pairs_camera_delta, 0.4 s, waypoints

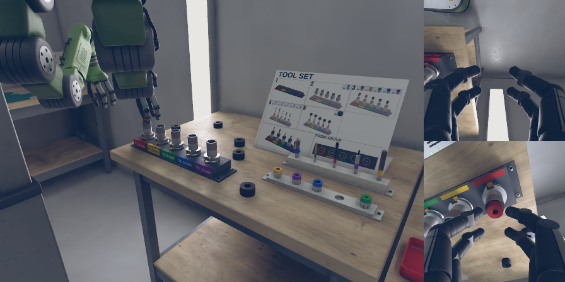R -231 -92 1053, 16 89 44, -47 -32 82, 32, tips 19 -23 146, 18 24 146, -18 24 146, -18 -24 146. L -429 -153 1114, 13 87 47, -74 -23 63, 42, tips 18 29 146, 18 -29 146, -18 -29 147, -18 29 147. Base. Camera 425, -4 -92 -38

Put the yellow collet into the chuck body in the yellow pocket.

R: position x=+28 y=-20 z=-30 grip=-8 thumb thumb_x=+0 thumb_y=+1 thumb_z=+0 index index_x=+0 index_y=-3 index_z=+0 middle middle_x=+0 middle_y=-3 middle_z=+0 ring ring_x=+0 ring_y=+2 ring_z=+0 | L: position x=+0 y=+0 z=+0 rotation rx=+0.0 ry=+0.0 rz=+0.0 grip=+1 thumb thumb_x=+0 thumb_y=+0 thumb_z=+0 index index_x=+0 index_y=+0 index_z=+0 middle middle_x=+0 middle_y=+0 middle_z=+0 ring ring_x=+0 ring_y=+0 ring_z=+0 | base forward=+0 left=+0 turn_left=+0.0
